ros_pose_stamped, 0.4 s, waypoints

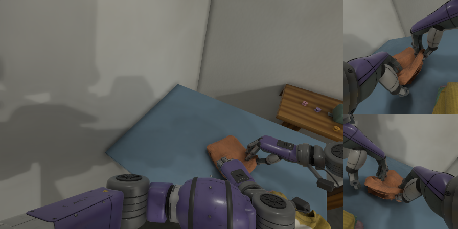R 431 -230 45, 2 36 -93, 59 75 31, 2, tips 16 34 125, 22 52 126, 4 51 127, -13 47 122. L 359 -166 33, 19 -13 -97, -92 -38 -13, 59, tips 15 -10 125, 21 -84 126, 4 -84 125, -12 -84 121. Base. Head 8 48. Camera 151 11 545, 66 9 -74, 14 -99 0
right_pose: {position: {x: 0.4308, y: -0.2298, z: 0.0448}, orientation: {x: -0.307, y: -0.933, z: -0.179, w: 0.048}}
right_gripper: {position: 0.0023}
right_thumb: {thumb_x: 0.0156, thumb_y: 0.0341, thumb_z: 0.1252}
right_index: {index_x: 0.0220, index_y: 0.0517, index_z: 0.1261}
right_middle: {middle_x: 0.0036, middle_y: 0.0510, middle_z: 0.1268}
right_ring: {ring_x: -0.0125, ring_y: 0.0473, ring_z: 0.1218}
left_pose: {position: {x: 0.3589, y: -0.1656, z: 0.0328}, orientation: {x: -0.823, y: 0.556, z: -0.113, w: 0.001}}
left_gripper: {position: 0.0588}
left_thumb: {thumb_x: 0.0152, thumb_y: -0.0100, thumb_z: 0.1246}
left_index: {index_x: 0.0212, index_y: -0.0838, index_z: 0.1259}
left_middle: {middle_x: 0.0038, middle_y: -0.0837, middle_z: 0.1254}
left_ring: {ring_x: -0.0122, ring_y: -0.0840, ring_z: 0.1213}
base: {forward: 0.0000, left: 0.0000, turn_left: 0.000}
head: {pan: 0.139, tilt: 0.836}

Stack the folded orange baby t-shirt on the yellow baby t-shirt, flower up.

right_gripper: {position: 0.0000}
right_thumb: {thumb_x: 0.0174, thumb_y: 0.0600, thumb_z: 0.1155}
right_index: {index_x: 0.0196, index_y: 0.0354, index_z: 0.1196}
right_middle: {middle_x: 0.0041, middle_y: 0.0423, middle_z: 0.1220}
left_pose: {position: {x: 0.3601, y: -0.1657, z: 0.0215}, orientation: {x: -0.816, y: 0.558, z: -0.143, w: 0.044}}
left_thumb: {thumb_x: 0.0153, thumb_y: -0.0101, thumb_z: 0.1247}
left_middle: {middle_x: 0.0038, middle_y: -0.0828, middle_z: 0.1254}
left_ring: {ring_x: -0.0121, ring_y: -0.0839, ring_z: 0.1211}
base: {forward: 0.0000, left: 0.0001, turn_left: 0.000}
